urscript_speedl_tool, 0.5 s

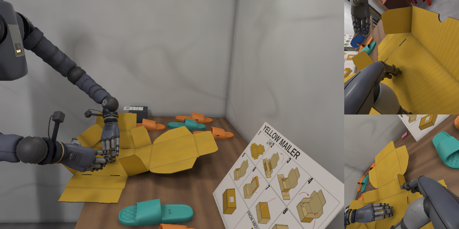R -249 373 870, -3 21 98, 92 38 -6, 96, tips 15 -12 123, 21 101 126, 4 106 125, -12 107 121, -28 105 102. L -243 514 1133, 16 99 -2, -1 2 100, 96, tips 15 12 123, 21 -102 125, 4 -106 125, -13 -106 121, -28 -103 103. Base. Camera 529, 1 28 96, 100 -4 0

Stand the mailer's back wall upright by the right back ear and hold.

speedl(in_tool([0.056, 0.170, 0.049, 0.15, 0.13, -0.45]), a=5) # right
rq_move(1) # right
set_thumb([0.000, 0.000, 0.000]) # right
set_index([0.000, 0.000, 0.000]) # right
set_middle([0.000, 0.000, 0.000]) # right
set_ring([0.000, 0.000, 0.000]) # right
set_little([0.000, 0.000, 0.000]) # right
speedl(in_tool([0.000, 0.000, 0.000, 0.00, 0.00, 0.00]), a=5) # left
rq_move(27) # left
set_thumb([0.000, 0.000, 0.000]) # left
set_index([0.000, 0.000, 0.000]) # left
set_middle([0.000, 0.000, 0.000]) # left
set_ring([0.000, 0.000, 0.000]) # left
set_little([0.000, 0.000, 0.000]) # left
set_base([0.000, 0.000, 0.000])
